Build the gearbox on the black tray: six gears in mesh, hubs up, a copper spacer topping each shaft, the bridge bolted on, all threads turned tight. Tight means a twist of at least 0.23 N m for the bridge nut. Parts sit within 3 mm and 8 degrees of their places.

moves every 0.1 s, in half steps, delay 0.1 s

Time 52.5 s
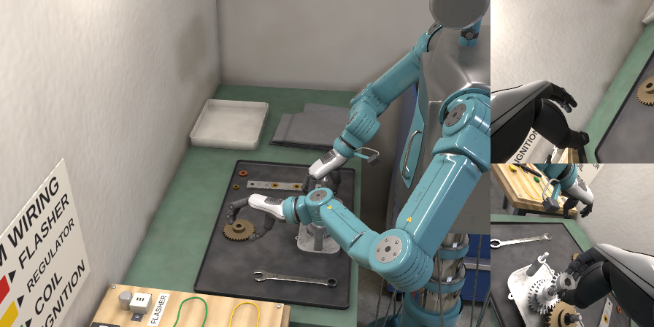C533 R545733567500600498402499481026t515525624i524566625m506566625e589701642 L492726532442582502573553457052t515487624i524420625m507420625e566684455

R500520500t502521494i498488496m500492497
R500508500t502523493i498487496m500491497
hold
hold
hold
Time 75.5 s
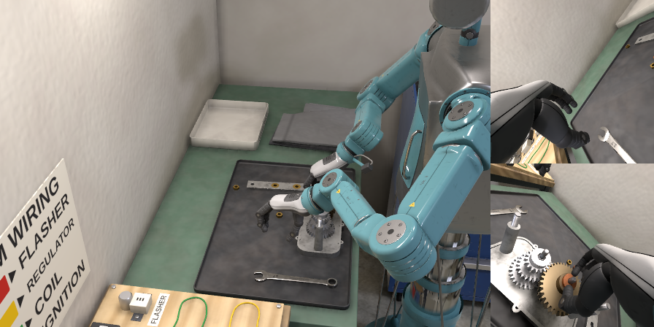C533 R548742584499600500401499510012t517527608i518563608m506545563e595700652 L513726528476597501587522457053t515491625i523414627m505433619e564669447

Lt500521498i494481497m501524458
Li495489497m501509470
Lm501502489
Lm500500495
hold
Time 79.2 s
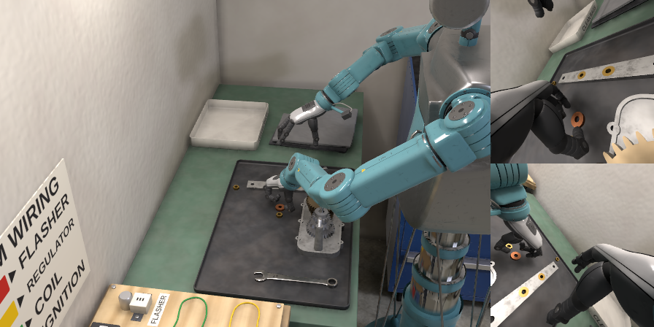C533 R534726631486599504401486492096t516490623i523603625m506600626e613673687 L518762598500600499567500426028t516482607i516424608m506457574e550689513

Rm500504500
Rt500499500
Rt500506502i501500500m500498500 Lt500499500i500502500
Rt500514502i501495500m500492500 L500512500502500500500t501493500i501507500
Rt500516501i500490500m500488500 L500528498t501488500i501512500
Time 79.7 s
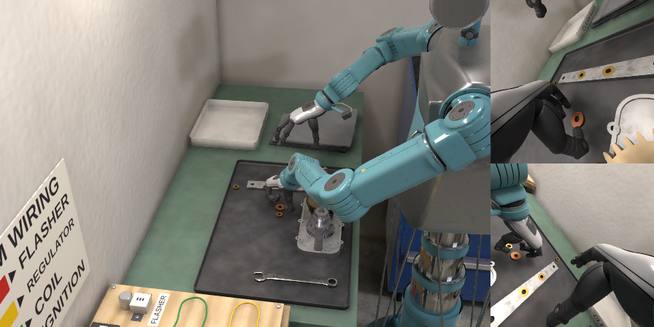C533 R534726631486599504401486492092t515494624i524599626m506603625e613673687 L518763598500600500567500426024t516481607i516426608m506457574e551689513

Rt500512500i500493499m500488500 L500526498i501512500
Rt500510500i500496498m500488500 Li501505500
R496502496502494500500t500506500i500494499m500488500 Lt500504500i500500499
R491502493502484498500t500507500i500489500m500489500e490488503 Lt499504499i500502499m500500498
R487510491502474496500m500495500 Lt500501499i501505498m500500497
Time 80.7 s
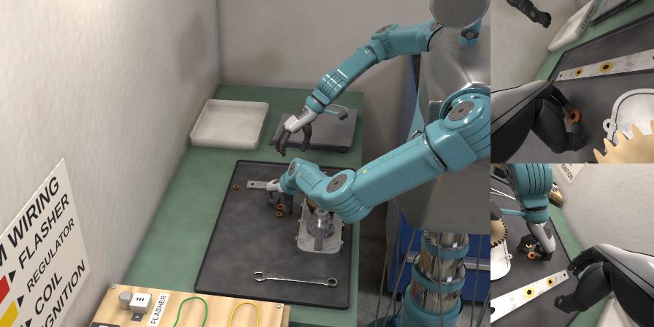C533 R530732627490599502410492457053t515513625i524581626m506581625e608671686 L518765598500600500567500425012t517473607i518436608m506457569e551690514

R487528491502464494500t500501500i500499500m501500500 L504460496i501508497m500500497e484484479
R489528491502464496500i500501500 L509438489e479480468
R491528493502464496500m500502500 L518426478t500496497m500500497e476478454
R491530493502462496500 L527424468e479476443
R491530493500462496500 L535428457e483478439
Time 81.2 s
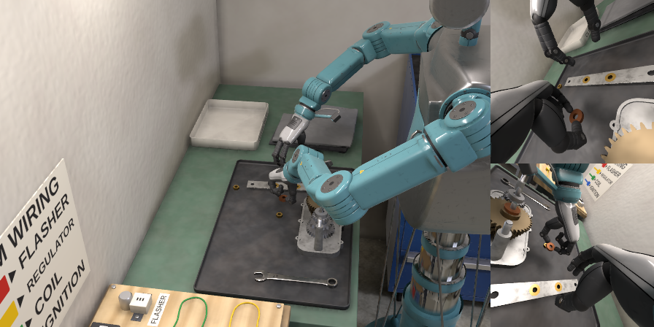C533 R527740625493600501429496430051t515514625i524580625m506580625e600668684 L522750594499600500567501426011t518472607i518437608m506456564e546685504

R491530493500464496500 L542434450m500499499
R492530495502464496500 L548444444
R494530495500462496500 L549452440t500495498i501505498m500499499
R496532496500462496500 L553460435t500496500
R496528496500466498500 L549470442t500499502i499495503m500501511
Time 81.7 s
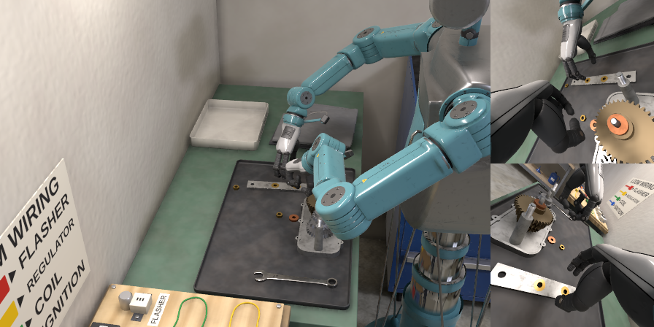C533 R525748624497600499455498411051t515514625i524580625m506581625e592672678 L534736579499600501567501426001t518466604i519445605m506455563e546682487

R498516498500480500500 L529484466t500500502
Lt500501502
hold
hold
R498510498500486498500 L495500506500510500500t500506501i499494500
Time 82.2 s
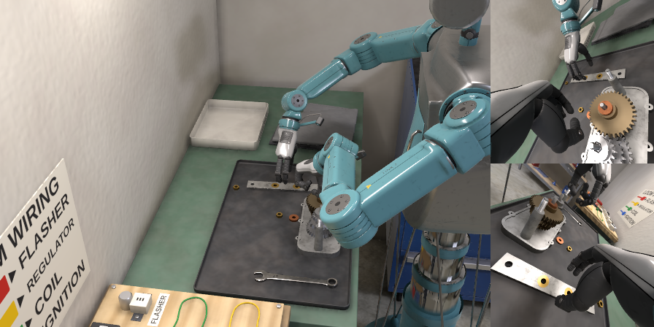C533 R525750624497600499463498407051t515514625i524580625m506581625e591674676 L538734575500600500567500426004t518467606i518439608m506457574e547682483

R498522496500474498500 L487504515500520500500t499511500i499489500
R498528496498468498500 L480520522500530500500t499513501i498486500
R498526498498468498500 L476534524500534500500t498509501
R500516500498480498500 L478542524500538500500t498506500
R500506500500492500500 L482546522500540500500
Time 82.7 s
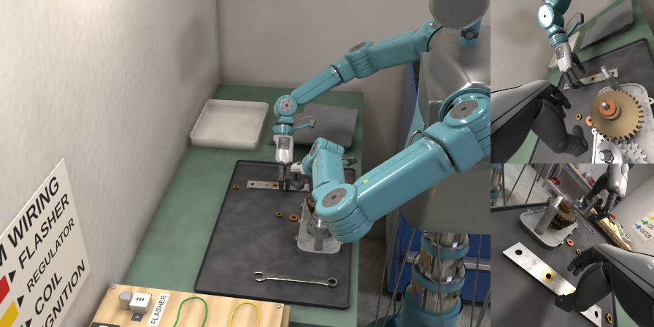C533 R525756623500600497486497401051t515514625i524580625m506581625e586678668 L533740580500600500545500411026t516481608i516424608m506456574e544679486

L482546522500540500500t500501499
L484548519500538500500
L485550515502538500500
L489552511502540500500
L489550509500540500500
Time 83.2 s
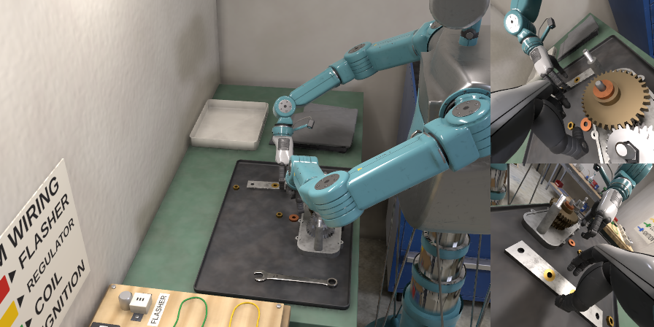C533 R525756623499600497487497401051t515514625i524580625m506581625e586678668 L529752585500600500512500401027t516482607i516424608m506456574e541676495

L493550509500538500500
L495542506500532500500
L500532502500526500500
L502516500500516500500
hold
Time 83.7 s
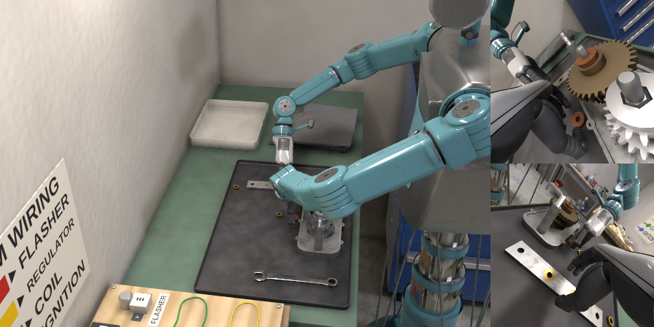C533 R525756623499600497487497401051t515514625i524580625m506581625e586678668 L528762586500600500486500401027t516482607i516424608m506456574e543680503

hold
hold
L498516500t501494500i501506500
L498530500t502489500i502511500
L500526500t502489500i502512500
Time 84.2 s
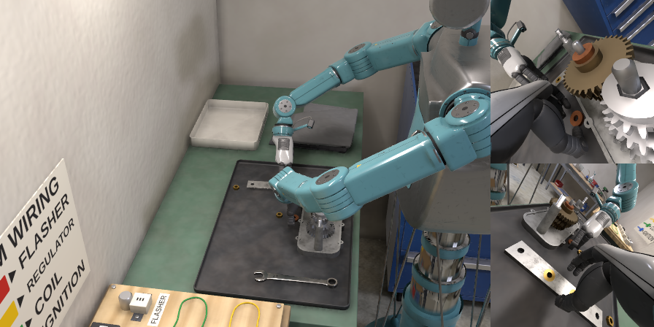C533 R525756623499600497487497401051t515514625i524580625m506581625e586678668 L528765586500600500486500401019t517477607i517430608m506456574e544682504

Li501505500
L502508498t500497500i500502500
Lt499506499i500502499
Lt499504499i500505498m500500497
Lt500500499i501506498
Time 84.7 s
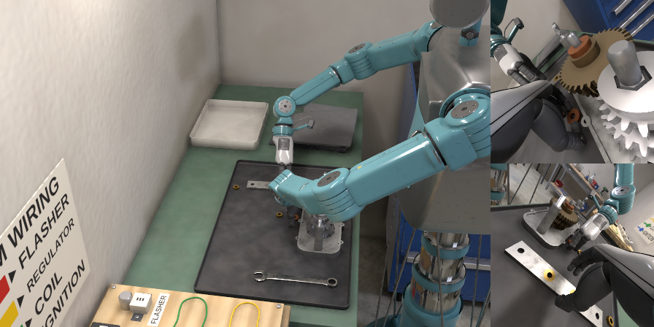C533 R525756623499600497487497401051t515514625i524580625m506581625e586678668 L528765586500600500486500401015t517476605i518436606m506456573e545683505

Lm500500497
L502504496t501494499i501506499m500500497
L502494498m500500497e494488497
L502480498i501508498m500500497
L502454498500494500500t499496498m500500497
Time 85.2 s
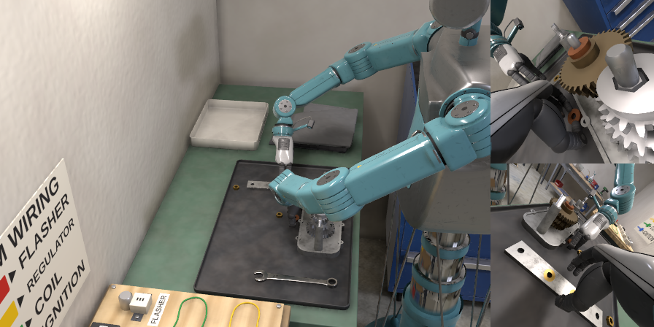C533 R525756623499600497487497401051t515514625i524580625m506581625e586678668 L528764586500600500486500401012t518473606i518436608m506456568e543681504

L505432494500490500500
L511414487500488500500m500500497
L518404478500486500500
L526404470500486500500e479432441
L535410461500486500500m500499498
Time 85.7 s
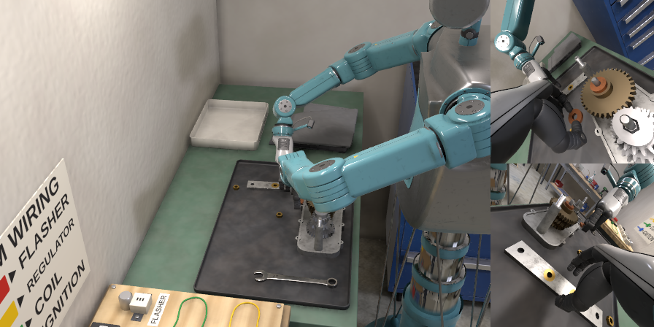C533 R525756623499600497487497401051t515514625i524580625m506581625e586678668 L531742582499600500497500400011t518472607i518436608m506456564e537665492

L546422450500486498500
L553440441500486498500
L552480444500488498500
L544516454500488498500
L526534474500490498500
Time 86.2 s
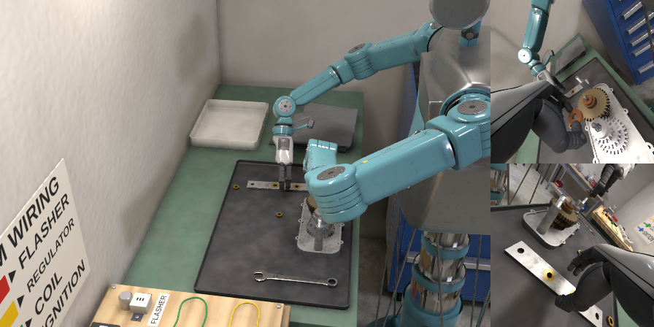C533 R525756623499600497487497401051t515514625i524580625m506581625e586678669 L543732568499600501508501400012t518472607i518436608m506455563e541663475

L511532489498494498500
L502520498
hold
L500502500
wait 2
L496504502495500492500
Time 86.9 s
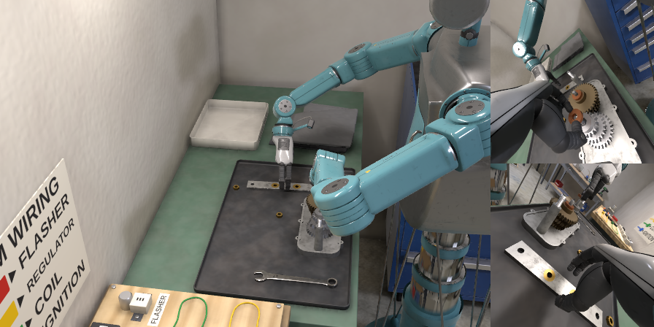C533 R525756623499600497487497401051t515514625i524580625m506581625e586678669 L545736567500600500511500401012t518472607i518436608m506455563e542666474

L494506502493500487500
L494504502
L498502500498498496500
hold
hold
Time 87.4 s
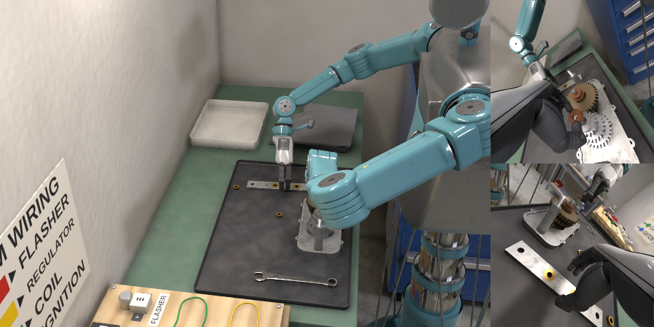C533 R525756623499600497487497401051t515514625i524580625m506581625e586678669 L544737567506600496512495401012t518472607i518436608m506455563e540664477

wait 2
L500502500498500500500
L500506500
L500508500
L500510500
L500512500
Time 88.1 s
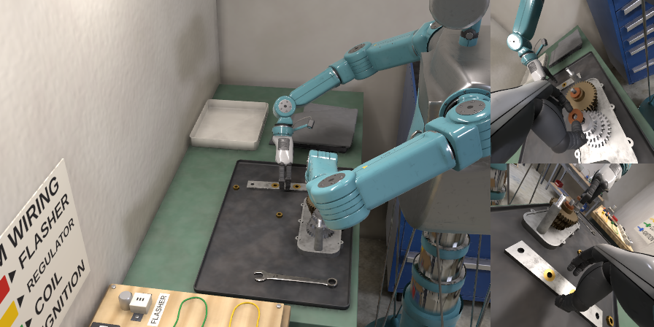C533 R525756623499600497487497401051t515514625i524580625m506581625e586678669 L544739567506600495512494401012t518472607i518436608m506455563e541665477

L500512500
L500512500
L500512500t498497498i502509496
L500512500
L500512500
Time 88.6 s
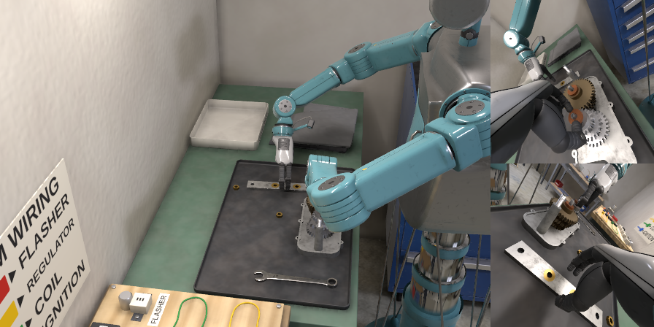C533 R525756623499600497487497401051t515514625i524580625m506581625e586678669 L544742567506600495512494401012t518473607i518436608m506455563e541667478

L500512500
L500508500
L500498500
hold
hold
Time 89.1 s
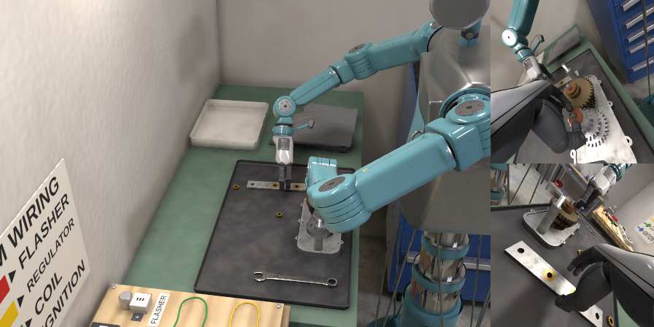C533 R525756623499600497487497401051t515514625i524580625m506581625e586679669 L544743567506600495512494401012t517472607i519436608m506455563e541667478

hold
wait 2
R500516500t500505500i500496500m500496500 Lt499498498i500506497
R502530500t500511500i500490500m500490500 L500498498t500499500i500501500
R502528498t500512500i500488500m500489500 Lt500501500i500499500
R500518500t500510500i500489500m500489500 L500496500t500502500i501498500
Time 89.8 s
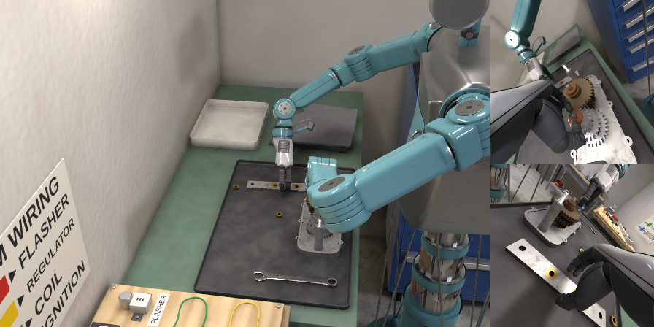C533 R525760623499600497487497401038t515521625i524573625m506574625e586681666 L544743567506600495512494401012t517473607i518436609m506455563e541667478

R500508500t500504499i500499500m500500499 L500484502t500503501i500497500
Rt500514496i499496498m500497498 L498468498500496502500t500504500i500495500m500500502
Rt501524492i499491497m500493496 L487456487500484504500t499508499i498491499m500501506
Rt501525492i499489497m500491497 L480452474501472508500t499505499
Rt502526492i498486496m499488496 L471458460501466510500m500500506
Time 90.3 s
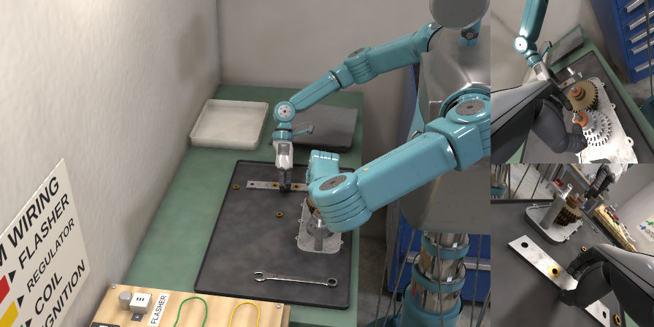C533 R525760623499600498486498401031t516525624i524571625m507571624e585681666 L543736565504600496519495402023t516480607i517428608m506456567e542665473

Rt502525492 L466468453501464512500m500500506
L462474451501464510500
Ri499487497m500488497 L460478449503464510500m500500503
R502494498 L460484447503464510500
R502480498 L459486445503464512500
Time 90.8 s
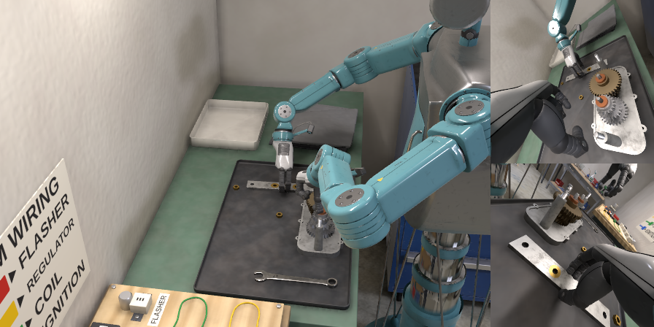C533 R525760623499600498487498401030t516525624i523570625m506570625e586681666 L533728553496600498550500413025t516481607i517425608m506456574e549664460

R500454500 L460488447505464512500e529496460
R498434502 L460490447505464512500e527494464
R500426500500502500500 L460492447507464509500
R500424498500504498500 L457494445507464509500
R502426496500516498500 L459498445507464509500
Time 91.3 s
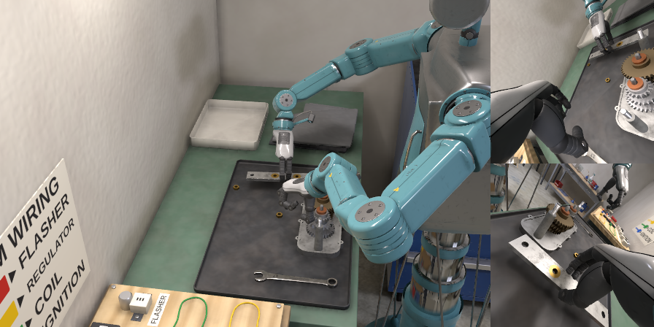C533 R525747623499600498486498401030t516525624i524570625m506570625e587673673 L522725539487599500575510434025t516481607i517425608m506456574e557664451

R502426494500530498500e521456538 L462500447507466509500
R505428490500538500500e523454538 L469506458507470507500
R507430483500540500500e523456534 L478510472505476508500
R512434475500540498500 L489510485
R514436469500540498500 L498504494500496502500
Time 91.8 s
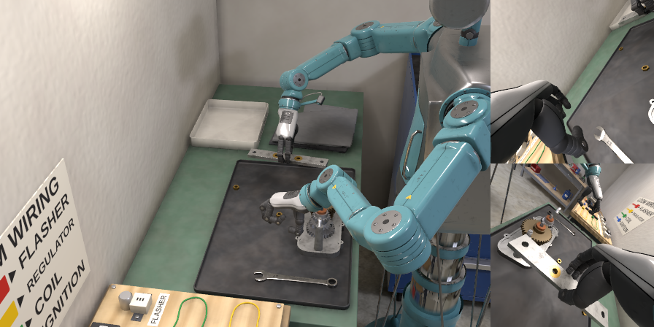C533 R526729620499600499459498409030t516525624i524570625m506570625e592663682 L514726528480598501588518456025t516481607i517425608m506456574e561665447

R517438462498540498500
R519444458498540498500
R522452452500538498500 L500500502
R524458446500538498500
R525462442500540498500
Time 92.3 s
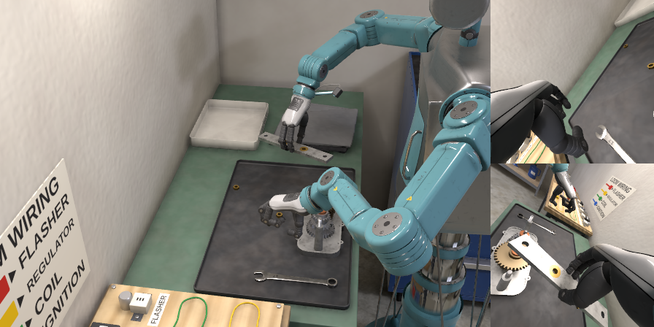C533 R531714610500600499430499428030t516525624i524570625m506570625e592658683 L514726528480598501588519457025t516481607i517425608m506456574e561665447

R525470440500540498500
R527478438500540500500
R529486435500540500500
R529496433500540500500
R529506435500540498500
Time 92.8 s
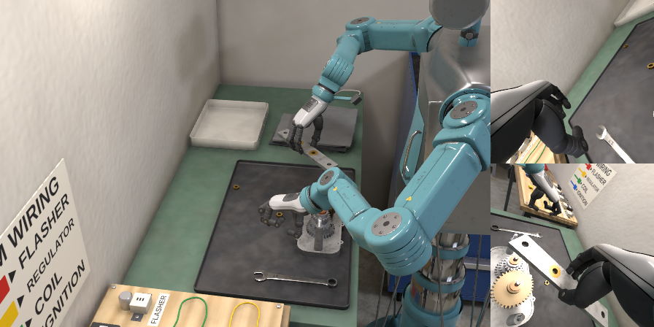C533 R538708594500600499410500457030t516525624i524570625m506570625e581664673 L514726528480598501588518457025t516481607i517425608m506456574e561665447

R527518438500540498500e448536424
R525528442500538500500e455540417
R522540448500538500500e467548418
R521552458500540500500e480554423
R514560471500540500500e494554432
